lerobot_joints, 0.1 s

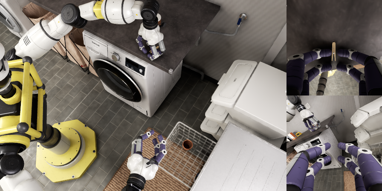R joints 47 58 -20 104 111 -58 83, 796 -349 454, 47 83 -29, 70 -55 -45, 26, tips 29 -26 235, 29 26 235, -29 26 235, -29 -26 234. L joints 121 8 -114 38 -56 101 -35, 904 200 483, -4 -1 -100, 45 -89 -1, 18, tips 29 22 210, 29 -21 210, -29 -21 211, -29 21 211. Torso joints 330. Camera 768 -734 1644, 2 48 -88, 98 -19 -8
{"right_j1.pos": 47.0, "right_j2.pos": 57.6, "right_j3.pos": -20.0, "right_j4.pos": 103.7, "right_j5.pos": 110.8, "right_j6.pos": -58.3, "right_j7.pos": 83.2, "right_grip.pos": 13, "right_thumb_x.pos": 29.5, "right_thumb_y.pos": -25.7, "right_thumb_z.pos": 234.7, "right_index_x.pos": 29.5, "right_index_y.pos": 25.7, "right_index_z.pos": 234.8, "right_middle_x.pos": -29.5, "right_middle_y.pos": 25.7, "right_middle_z.pos": 234.8, "right_ring_x.pos": -29.5, "right_ring_y.pos": -25.8, "right_ring_z.pos": 234.5, "left_j1.pos": 120.9, "left_j2.pos": 7.6, "left_j3.pos": -114.3, "left_j4.pos": 38.3, "left_j5.pos": -56.0, "left_j6.pos": 101.3, "left_j7.pos": -35.3, "left_grip.pos": 9, "left_thumb_x.pos": 29.5, "left_thumb_y.pos": 22.1, "left_thumb_z.pos": 210.1, "left_index_x.pos": 29.5, "left_index_y.pos": -21.3, "left_index_z.pos": 210.2, "left_middle_x.pos": -29.5, "left_middle_y.pos": -20.7, "left_middle_z.pos": 210.6, "left_ring_x.pos": -29.5, "left_ring_y.pos": 21.0, "left_ring_z.pos": 210.7, "t1.pos": 329.5}

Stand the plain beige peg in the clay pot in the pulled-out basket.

{"right_j1.pos": 47.1, "right_j2.pos": 57.6, "right_j3.pos": -20.1, "right_j4.pos": 103.7, "right_j5.pos": 110.8, "right_j6.pos": -58.4, "right_j7.pos": 83.2, "right_grip.pos": 13, "right_thumb_x.pos": 29.5, "right_thumb_y.pos": -25.4, "right_thumb_z.pos": 234.7, "right_index_x.pos": 29.5, "right_index_y.pos": 26.1, "right_index_z.pos": 234.9, "right_middle_x.pos": -29.5, "right_middle_y.pos": 26.1, "right_middle_z.pos": 234.9, "right_ring_x.pos": -29.5, "right_ring_y.pos": -25.8, "right_ring_z.pos": 234.9, "left_j1.pos": 120.8, "left_j2.pos": 7.7, "left_j3.pos": -114.3, "left_j4.pos": 38.5, "left_j5.pos": -56.0, "left_j6.pos": 101.1, "left_j7.pos": -35.2, "left_grip.pos": 6, "left_thumb_x.pos": 29.5, "left_thumb_y.pos": 19.1, "left_thumb_z.pos": 210.6, "left_index_x.pos": 29.5, "left_index_y.pos": -16.9, "left_index_z.pos": 210.7, "left_middle_x.pos": -29.5, "left_middle_y.pos": -15.7, "left_middle_z.pos": 210.6, "left_ring_x.pos": -29.5, "left_ring_y.pos": 16.0, "left_ring_z.pos": 210.7, "t1.pos": 329.4}
